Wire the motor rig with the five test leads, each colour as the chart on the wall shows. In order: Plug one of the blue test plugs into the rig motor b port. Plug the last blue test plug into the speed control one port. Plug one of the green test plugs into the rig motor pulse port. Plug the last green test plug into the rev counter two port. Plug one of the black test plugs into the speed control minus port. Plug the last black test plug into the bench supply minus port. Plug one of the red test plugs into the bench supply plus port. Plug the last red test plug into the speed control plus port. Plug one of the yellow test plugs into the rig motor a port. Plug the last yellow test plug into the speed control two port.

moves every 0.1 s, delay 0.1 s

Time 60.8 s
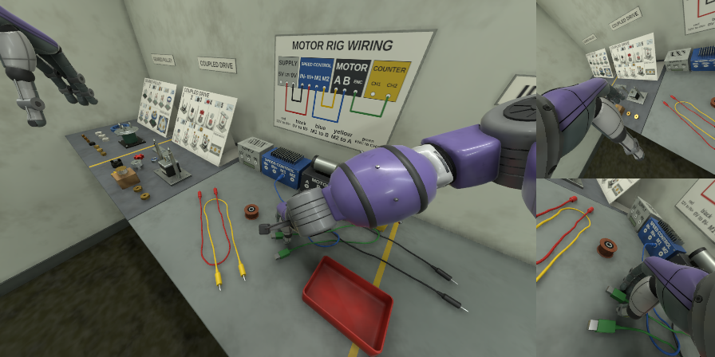C536 R514608329500600500488500599028t515525624i524569625m506569625r490540566e584525299 L421521326500600500517500401096t515512623i521394624m504394625r487393622e394528261

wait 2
Rt500505500i500496500m500495500
hold
Ri500496500m500495500
Rt501505500i500496500m500495500
R500502501t501506500i500496500m500495500
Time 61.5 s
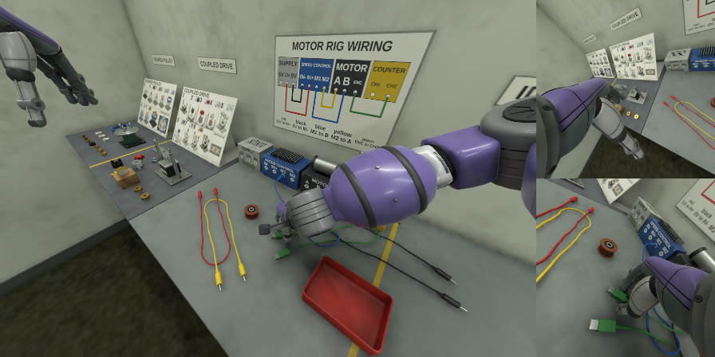C536 R514608329500600500488500599023t514526625i524565625m506564625r490540566e584525299 L420521326500600500517500401096t515512623i521394624m504394625r487393622e394528262

Ri500496500m500495500
Rt501507499i499496500m500495500
Rt501508499i499496500m500495500
Rt500508499i500496500m500495500
Rt500503499i500496500m500495500
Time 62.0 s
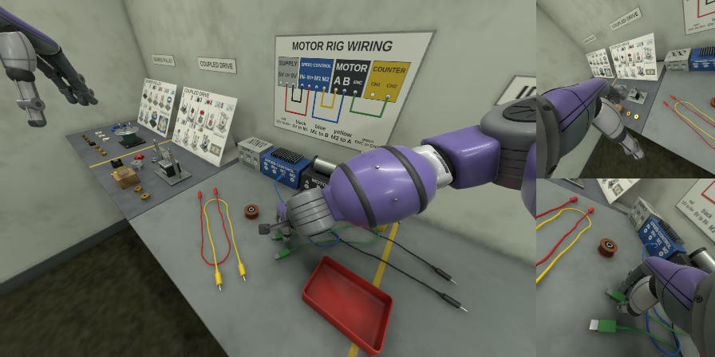C536 R514608329500600500488500599013t515529625i524559625m506556625r490540566e584525299 L420521326500600500517500401096t515512623i521394624m504394625r487393622e394528261

Rt501505499i500499500m500499499
Rt501510498i499498499m500498498r500500499
Rt501514496i499496498m499497497r500500497
Rt502514496m499496498
Rt502514496i499494498m500494498r500500497
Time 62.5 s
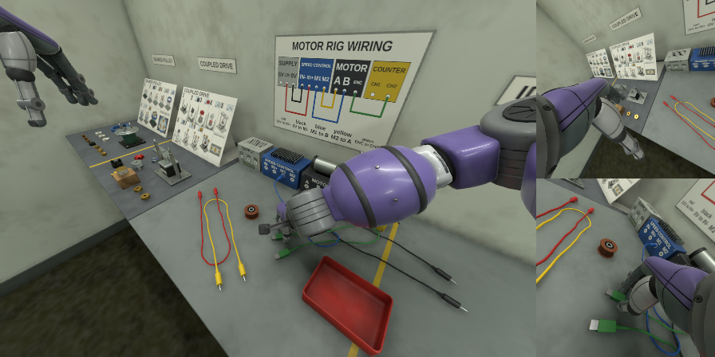C536 R514608329500600500488500599010t515531625i524558625m506554625r490540565e584525299 L420521326500600500517500401096t515512623i521394624m504394625r487393622e394528262

Rm500494498r500500497
R501500501
R501498501t501514496r500500497
R501491500500501500500
R501480500500503500500r500501497
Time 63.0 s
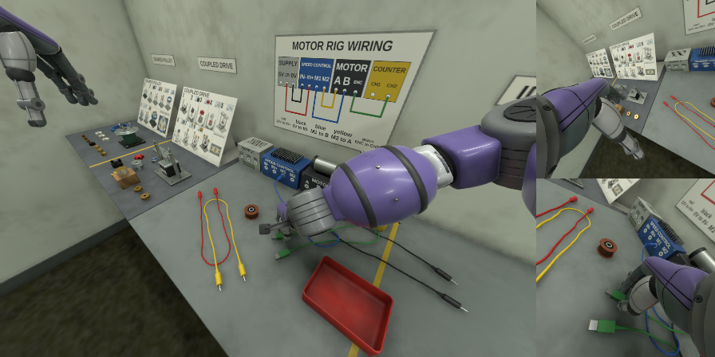C536 R514608329500600500488500599009t515532624i524558625m506554625r490540560e584525299 L420521326500600500517500401096t515512623i521394624m504394625r487393622e394528261

R502474500500510500500
R504472501500520500500
R506476501500527500500r500501498
R506480501500530499500
R507484501500530499500e480491506
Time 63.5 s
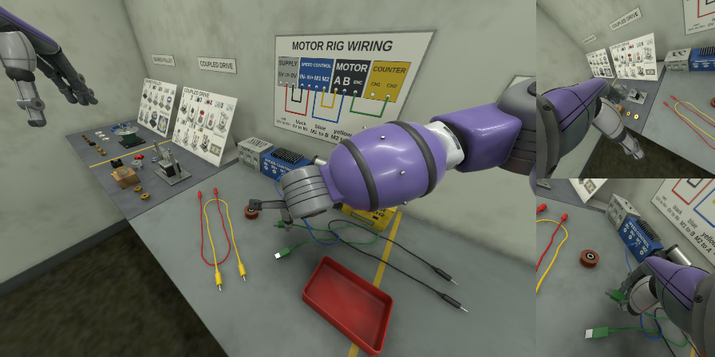C536 R516596329499600500515500599009t515532624i524558625m506554626r490542557e582519299 L420521326500600500517500401096t515512623i521394624m504394625r487393622e394528261

R507487502500530500500e482492505
R507489502500530500500e482496505
R508491501500530499500e484499505
R508492502500530499500e487498504
R508495502500530500500e485499504
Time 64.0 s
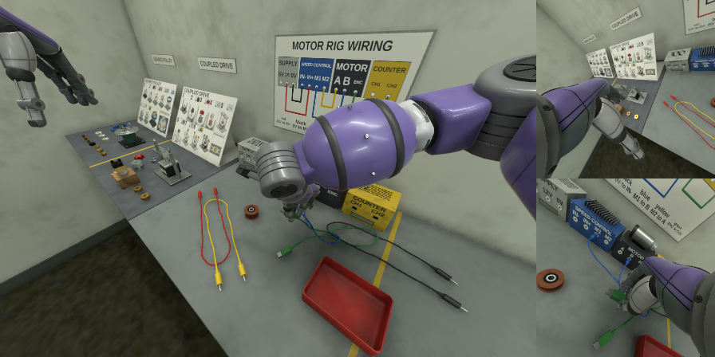C536 R520589330500600500566500575009t515532624i524558625m506554626r490542556e573516302 L420521326500600500517500401096t515512623i521394624m504394625r487393622e394528261

R508496502500529500500e484492502
R508497502499530500500e485490501
R509498502499530500500e486490500
R509498502500529500500e488495501
R509499502500529499500e493502502
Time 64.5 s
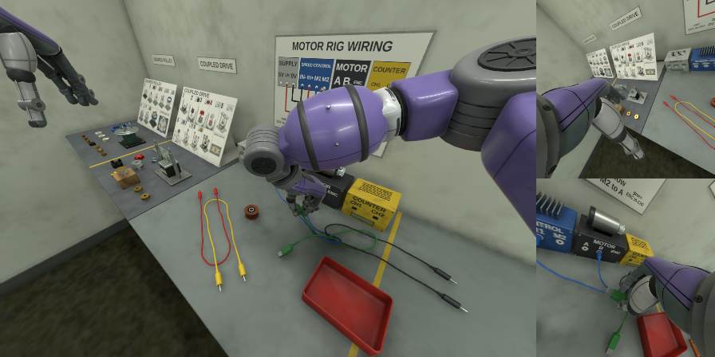C536 R524587331499600500596501528009t515532624i524558625m506554626r490542556e566512303 L420521326500600500517500401096t515512623i521394624m504394625r487393622e394528261

R509500502500530499500e494506503
R509503503500530500500
R509504503500529500500
R509504503500529500500
R509506504500529500500
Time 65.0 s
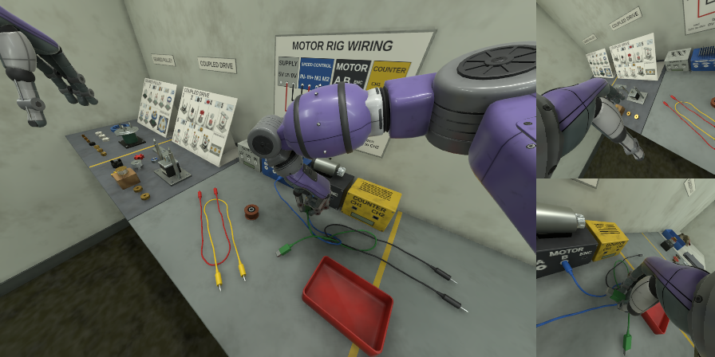C536 R529587332500600500596500472009t515532624i524558625m506554626r490542556e564515304 L420521326500600500517500401096t515512623i521394624m504394625r487393622e394528261

R509509505500526500500
R509512506500518500500
R507510505500510500500
R503505502500505500500
hold
